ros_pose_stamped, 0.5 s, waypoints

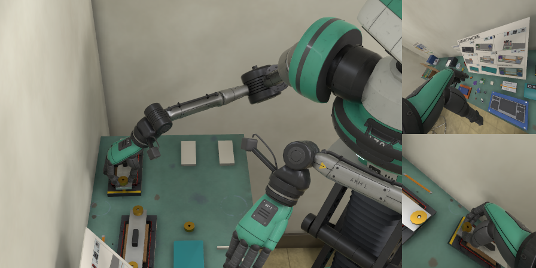R 380 -554 56, 1 0 -100, 77 -64 0, 20, tips 15 30 124, 24 65 126, 6 65 126, -10 43 56, -22 42 51. L 491 -37 313, 0 0 -100, -100 0 0, 96, tips 15 12 123, 21 -106 124, 4 -106 125, -13 -107 122, -28 -104 102. Base. Camera 1017 325 1183, -54 -51 -67, -68 73 1
right_pose: {position: {x: 0.3797, y: -0.5538, z: 0.0563}, orientation: {x: -0.905, y: -0.425, z: -0.003, w: 0.000}}
right_gripper: {position: 0.0201}
right_thumb: {thumb_x: 0.0148, thumb_y: 0.0295, thumb_z: 0.1240}
right_index: {index_x: 0.0240, index_y: 0.0645, index_z: 0.1262}
right_middle: {middle_x: 0.0059, middle_y: 0.0648, middle_z: 0.1258}
right_ring: {ring_x: -0.0097, ring_y: 0.0431, ring_z: 0.0557}
right_little: {little_x: -0.0219, little_y: 0.0417, little_z: 0.0508}
left_pose: {position: {x: 0.4908, y: -0.0370, z: 0.3134}, orientation: {x: 0.708, y: -0.707, z: -0.001, w: 0.000}}
left_gripper: {position: 0.0960}
left_thumb: {thumb_x: 0.0150, thumb_y: 0.0120, thumb_z: 0.1231}
left_index: {index_x: 0.0211, index_y: -0.1056, index_z: 0.1242}
left_middle: {middle_x: 0.0040, middle_y: -0.1062, middle_z: 0.1253}
left_ring: {ring_x: -0.0126, ring_y: -0.1069, ring_z: 0.1215}
left_little: {little_x: -0.0281, little_y: -0.1044, little_z: 0.1022}
base: {forward: 0.0000, left: 0.0000, turn_left: 0.000}

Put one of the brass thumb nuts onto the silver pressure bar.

right_pose: {position: {x: 0.3781, y: -0.5549, z: 0.0591}, orientation: {x: -0.998, y: 0.059, z: -0.004, w: -0.002}}
right_gripper: {position: 0.0224}
right_thumb: {thumb_x: 0.0148, thumb_y: 0.0279, thumb_z: 0.1244}
right_index: {index_x: 0.0239, index_y: 0.0654, index_z: 0.1261}
right_middle: {middle_x: 0.0059, middle_y: 0.0657, middle_z: 0.1262}
right_ring: {ring_x: -0.0098, ring_y: 0.0427, ring_z: 0.0560}
right_little: {little_x: -0.0214, little_y: 0.0413, little_z: 0.0517}
left_pose: {position: {x: 0.4903, y: -0.0365, z: 0.3136}, orientation: {x: 0.708, y: -0.707, z: 0.000, w: 0.000}}
base: {forward: -0.0002, left: 0.0000, turn_left: -0.001}
